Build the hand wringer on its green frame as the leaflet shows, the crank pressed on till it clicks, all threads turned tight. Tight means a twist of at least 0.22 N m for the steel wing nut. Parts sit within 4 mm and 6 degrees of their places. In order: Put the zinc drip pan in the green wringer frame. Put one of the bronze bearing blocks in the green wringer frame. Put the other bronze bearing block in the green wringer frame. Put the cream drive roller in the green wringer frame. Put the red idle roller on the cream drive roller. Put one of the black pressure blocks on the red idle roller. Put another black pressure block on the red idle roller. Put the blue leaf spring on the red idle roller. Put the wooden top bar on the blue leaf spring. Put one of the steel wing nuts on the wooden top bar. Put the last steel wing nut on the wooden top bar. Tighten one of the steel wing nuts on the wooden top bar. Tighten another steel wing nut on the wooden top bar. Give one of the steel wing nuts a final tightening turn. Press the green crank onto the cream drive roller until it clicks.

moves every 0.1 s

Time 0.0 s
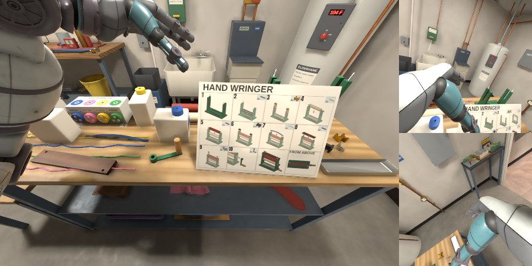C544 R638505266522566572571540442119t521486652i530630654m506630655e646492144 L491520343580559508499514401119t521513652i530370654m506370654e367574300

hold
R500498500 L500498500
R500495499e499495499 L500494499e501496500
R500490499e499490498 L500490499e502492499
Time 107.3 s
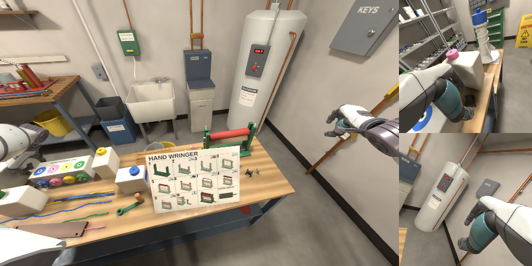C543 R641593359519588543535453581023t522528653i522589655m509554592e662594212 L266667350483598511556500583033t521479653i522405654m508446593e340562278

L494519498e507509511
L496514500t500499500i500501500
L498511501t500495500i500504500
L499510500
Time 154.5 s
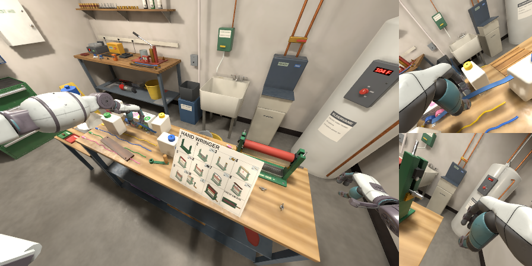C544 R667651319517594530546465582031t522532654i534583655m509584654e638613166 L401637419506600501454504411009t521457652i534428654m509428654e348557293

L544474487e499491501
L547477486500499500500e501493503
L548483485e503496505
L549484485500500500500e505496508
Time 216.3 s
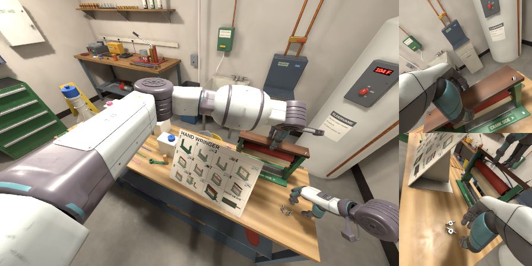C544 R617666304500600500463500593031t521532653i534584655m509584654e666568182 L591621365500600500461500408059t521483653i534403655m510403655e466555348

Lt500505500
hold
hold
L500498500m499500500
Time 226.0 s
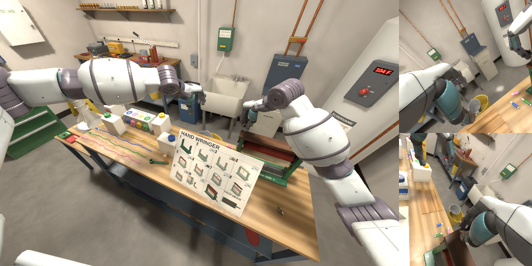C544 R562610382501600500475501597004t522545653i534569654m509570654e626614278 L495600407511598518447521418071t521488653i534396655m509396655e374539323

hold
hold
hold
R501505500
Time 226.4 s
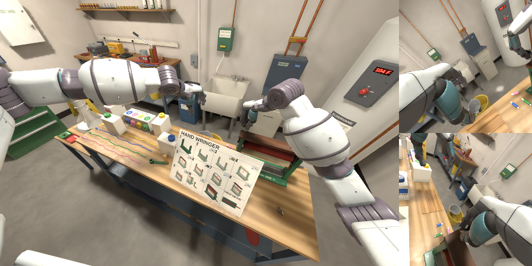C544 R562610382501600500475501597004t522545653i534569654m509570654e625614278 L495600407511598518447521418071t521488653i534396655m509396655e374539323

R502510500499499500500
R502510500
R502507501
R501505502
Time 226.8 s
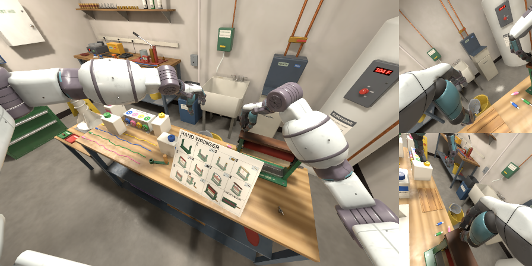C544 R563614382501600499474501597004t522545653i534569654m509570654e626615276 L495600407511598518447521418071t521488653i534396655m509396655e374539323

R501504502
R500504501
R500505500
hold
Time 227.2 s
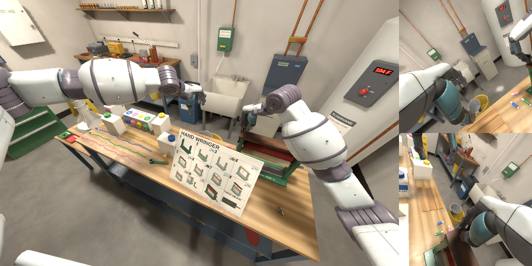C544 R563616383501600499474502597004t522545653i534569654m508570654e626616276 L495600407511598518447521418071t521488653i534396655m509396655e374539323

hold
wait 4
R500499500
hold
hold
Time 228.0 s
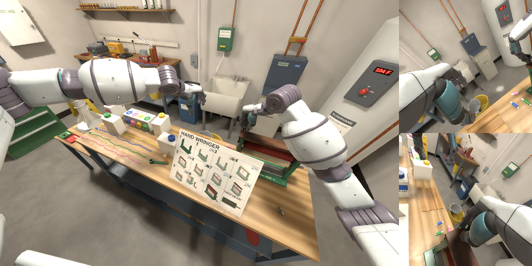C544 R563616383501600499474501597004t522545653i534569654m508570654e626616276 L495600407511598518447521418071t521488653i534396655m509396655e374539323

hold
R500504500t502524491i497487495
R500506500
R500505500
hold
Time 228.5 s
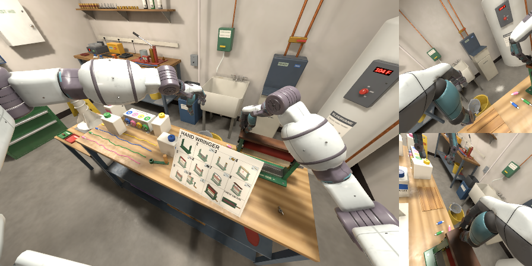C543 R563617383501600499474501597004t522545653i534569654m508570654e626616275 L495600407511598518447521418071t521488653i534396655m509396655e374539324

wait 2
R500500500
Rt501519494i498491497m500491496
R499499500t500506498i499497499m500497499
Rt500499500i500501500m499500500
Rm499501500
Ri500501500
R500500500t501500500i500501500m500501500
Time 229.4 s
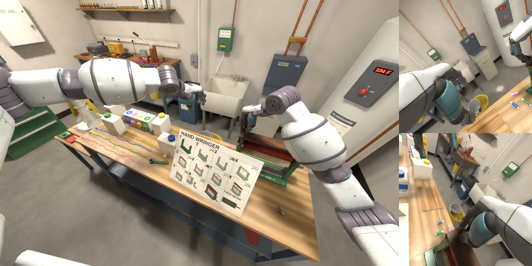C544 R563617383501600499474501597008t521542653i534571655m508572655e626616275 L495600407511598518447521418071t521488653i534396655m509396655e374539323

Rt500498500i500503500m500503500
Rt500493499i500508499m501507499
Rt500491500i500510500m501510500
Rt500494500m501507500
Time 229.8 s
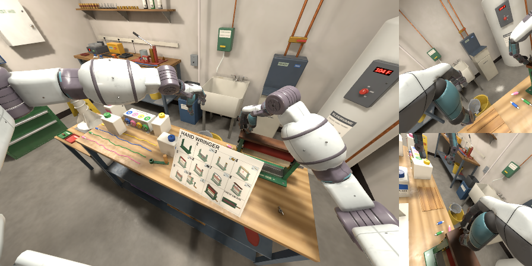C544 R563617383501600499474501597024t521535653i534579654m509580654e626616275 L495600407511598518447521418071t521488653i534396655m509396655e374539323

hold
hold
R500498500
R500490500
R500481500
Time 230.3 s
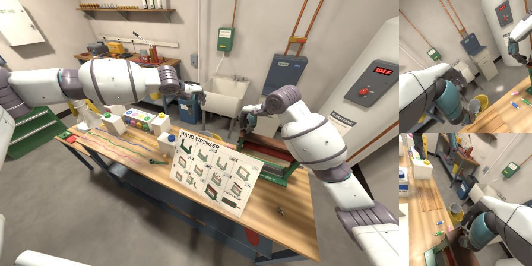C544 R563615383501600499474501597027t521534653i534581654m509582654e626616276 L495600407511598518447521418071t521488653i534396655m509396655e374539323

R500478500
R500481500
R500489500
hold
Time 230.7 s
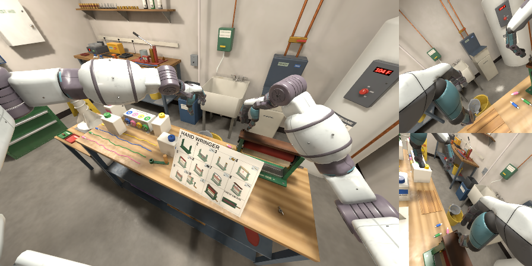C544 R563607383501600499474501597027t521534653i534581654m509582654e626612279 L495600407511598518447521418071t521488653i534396655m509396655e374539323

hold
hold
hold
R504496493500505500500t500498500i499503500m500502500
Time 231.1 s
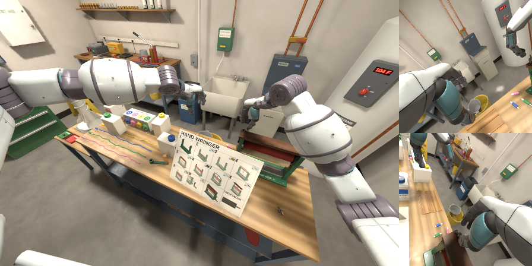C544 R563607382501600499475502597027t521534653i534581655m509582654e626612279 L495600407511598518447521418071t521488653i534396655m509396655e374539323

R508494485500510500500
R511494478501514499500i500502500
R513496473503516499500
R514499471504517499500
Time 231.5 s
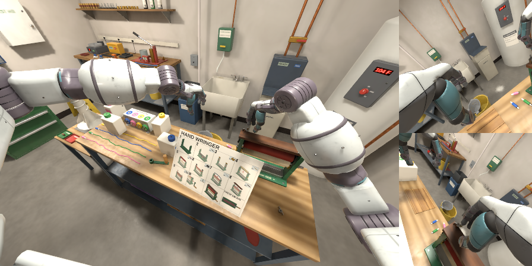C544 R568605372501600502496498600031t521532653i534584655m509583654e629614273 L495600407511598518447521418071t521488653i534396655m509396655e374539323

R514503470504517499500
R514506470504517499500
R514509469503517499500
R514512469502517499500
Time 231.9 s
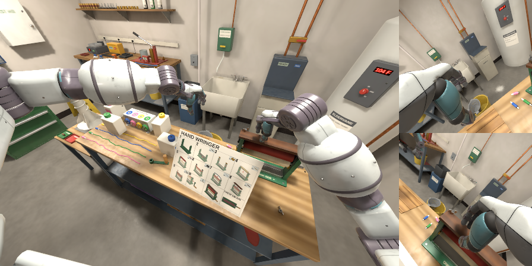C544 R575608359503600508522492597031t521532653i534584655m509583654e633618261 L495600407511598518447521418071t521488653i534396655m509396655e374539323

R515514468501518499500
R516517468500518500500
R516520469500517500500
R517523471499517500500
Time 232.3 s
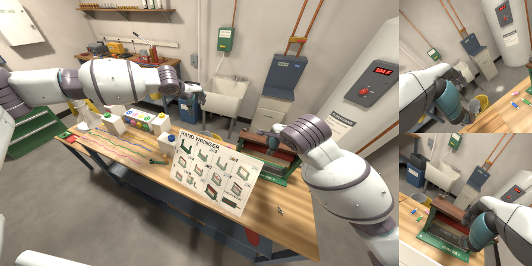C544 R582615346504600508546491588031t521532653i534584655m509584655e635623249 L495600407511598518447521418071t521488653i534396655m509396655e374539323

R517526473498518500500
R518532474498518499500
R518537475499518499500
R517540474499517500500e500510464
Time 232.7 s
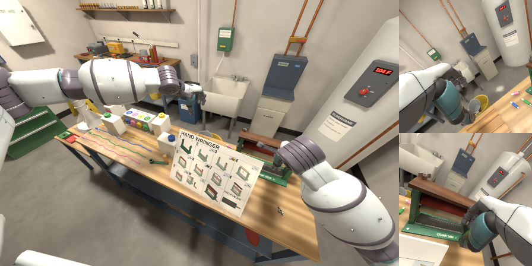C544 R589630334506600506568492573031t521532653i534584655m509584655e635628235 L495600407511598518447521418071t521488653i534396655m509396655e374539323

R516540473500516500500e500508463
R514540471499515501500e498508461
R512539469497514503500
R511537467496513503500
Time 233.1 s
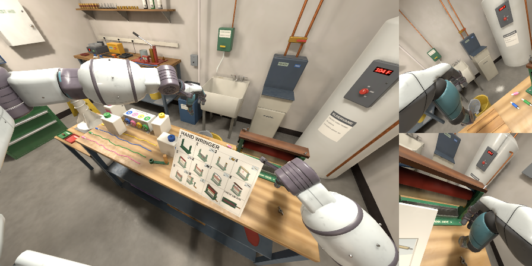C543 R595646321503600503583496556031t521532653i534584655m509584655e634631218 L495600407511598518447521418071t521488653i534396655m509396655e374539323

R511536466496512503500
R509535465497512503500e496502461
R509533467498511502500
R507528473500509500500
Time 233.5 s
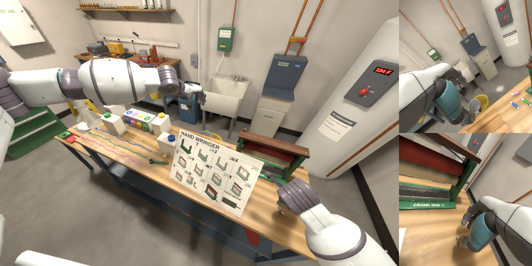C543 R600661307499600499591501541031t521532653i534584655m509584655e632632200 L495600407511598518447521418071t521488653i534396655m509396655e374539323

R505520480500507499500
R502511489500504499500
hold
R500500500500500500500
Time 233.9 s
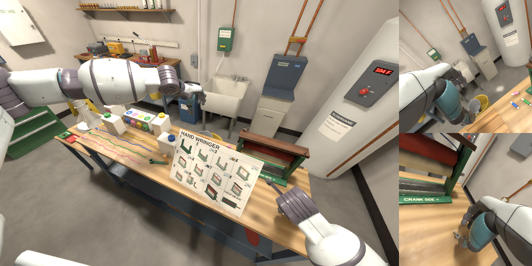C543 R601665302500600500593500537031t521532653i534584655m509584655e631633194 L495600407511598518447521418071t521488653i534396655m509396655e374539323

R500500500
R500502500
R499513502
R499524503e496503497
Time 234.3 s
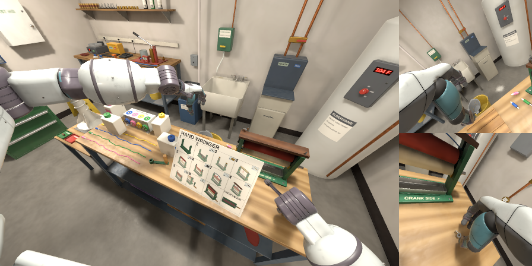C543 R600669303500600500593500537031t521532653i534584655m509584654e630633193 L495600407511598518447521418071t521488653i534396655m509396655e374539323

R499525502e497502496
R499518501e497501496
R500512500e498501497
R500509499e499501497
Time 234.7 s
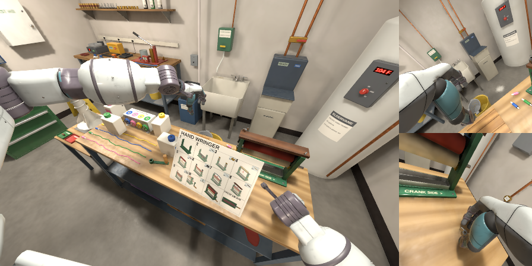C543 R600676303500600500593500537031t521532653i534584655m509584655e629634192 L495600407511598518447521418071t521488653i534396655m509396655e374539323

Re499500498
R500500501
hold
hold
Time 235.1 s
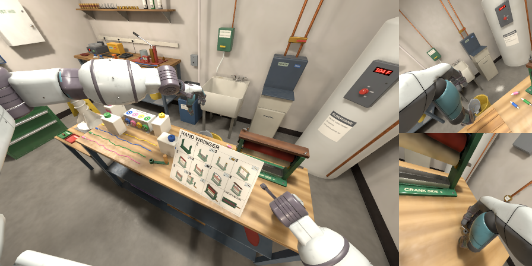C543 R600678303500600500593500537031t521532653i534584654m509584654e629634192 L495600407511598518447521418071t521488653i534396655m509396655e374539324

R500501501
R500502501
R500502500
hold
hold
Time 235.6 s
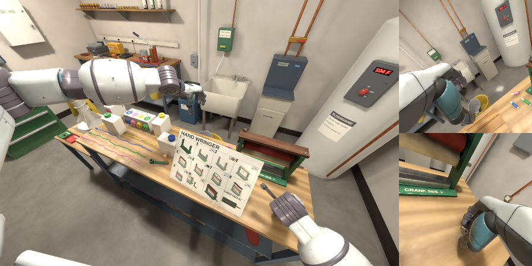C543 R600678304500600500593500537031t521532653i534584654m509583654e629634192 L495600407511598518447521418071t521488653i534396655m509396655e374539324

R501501499
R502500499t501502500i500499500m500498500
Rt500505500i500495500m500495500
hold
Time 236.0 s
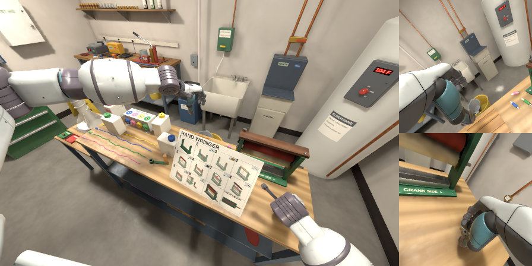C544 R601677303500600500593500537025t522535653i534581655m509580655e629634191 L495600407511598518447521418071t521488653i534396655m509396655e374539323

Rt500504500i500495500m500495500
Rt500504500i500495500m500495500
Rt500504500i500495500m500495500
Rt500504500i500495500m500495500
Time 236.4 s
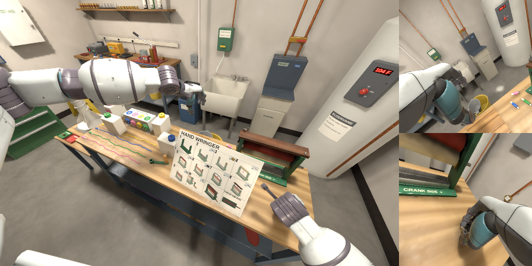C544 R601677303500600500593500537015t522539653i534575655m509574655e629634191 L495600407511598518447521418071t521488653i534396655m509396655e374539323

Rt500505500i500495500m500495500
Rt500505500i500495500m500495500
Rt500505500i500495500m500495500
Rt500502500i499499500m500499500
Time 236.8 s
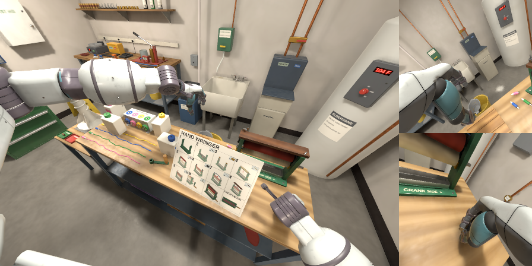C543 R601677303500600500593500537008t522542654i534570655m509570655e629634191 L495600407511598518447521418071t521488653i534396655m509396655e374539324

Rt501511496i499496498m499496497
Rt502520493i498492496m499492495
Rt503526490i497488495m499489494
R500499500i497487495
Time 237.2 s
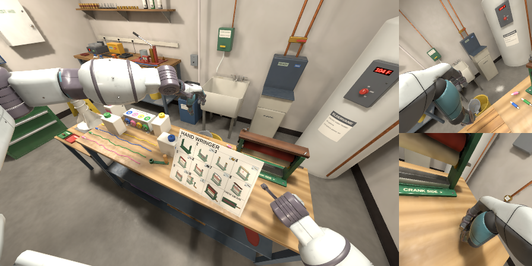C544 R601678303500600500593500537004t521545653i533571654m509569654e629634191 L495600407511598518447521418071t521488653i534396655m509396655e374539323

R500494500m499489495
R500488500i498486495
R500486500
R500487500
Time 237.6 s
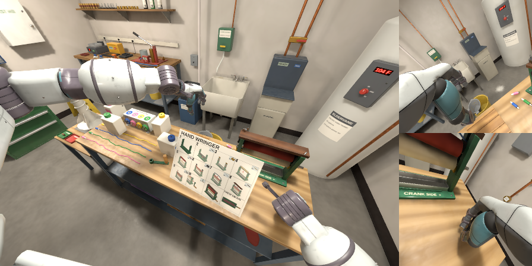C544 R601673303500600500593500537004t521545653i534570655m509568654e629633192 L495600407511598518447521418071t521488653i534396655m509396655e374539323

R500492500
hold
hold
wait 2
R506488508499496501500e511493508
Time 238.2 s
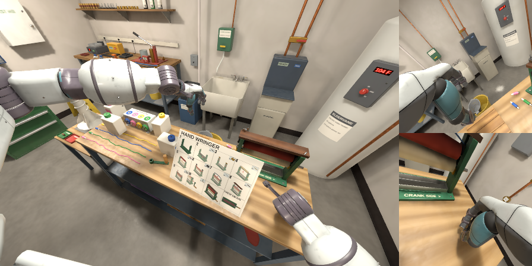C544 R600671303500600500593500537004t521545653i534570655m509568654e629633193 L495600407511598518447521418071t521488653i534396655m509396655e374539323

R512476517499492501500e519487514
R517466524501488499500e524480515
R518462526503485497500e527475512
R519458525505484497500e529471508
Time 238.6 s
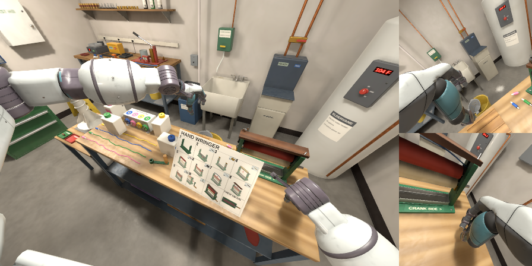C544 R607658313502600501585498552004t521545653i534570655m509568654e639626199 L495600407511598518447521418071t521488653i534396655m509396655e374539323

R519458523505484497500e530468506
R518457520502483498500e530464507
R516456518499482499500e529462508
R513458514497482500500
